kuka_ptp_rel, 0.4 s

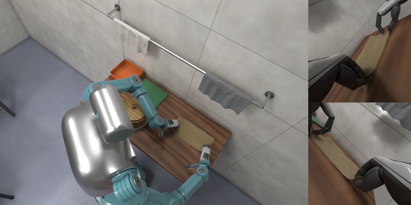R joints 33 27 -36 65 99 -27 -70, 591 -162 17, 37 33 -87, 64 59 50, 4, tips 15 39 123, 21 58 125, 4 58 125. L joints 62 23 -100 100 6 -73 96, 475 52 20, 18 -1 -98, -98 5 -18, 8, tips 15 -36 124, 21 -58 125, 4 -59 125. Torso joints 366. Base. Camera 45 -384 1372, 25 43 -87, 91 -41 6

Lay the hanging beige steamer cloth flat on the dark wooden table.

R: PTP_REL {A1 0.02, A2 -0.03, A3 0.01, A4 -0.07, A5 0.03, A6 -0.03, A7 -0.05}
R: GRIP(20.9)
R: SET_thumb({thumb_x -0.2, thumb_y -6.8, thumb_z 0.7})
R: SET_index({index_x 0.1, index_y 2.2, index_z 1.2})
R: SET_middle({middle_x 0.3, middle_y 3.4, middle_z -0.5})
L: PTP_REL {A1 -0.12, A2 -0.02, A3 -0.03, A4 -0.16, A5 -0.12, A6 0.12, A7 0.04}
L: GRIP(15.2)
L: SET_thumb({thumb_x -0.2, thumb_y 1.9, thumb_z -0.2})
L: SET_index({index_x 0.0, index_y 1.0, index_z -0.3})
L: SET_middle({middle_x 0.1, middle_y -1.0, middle_z 0.0})
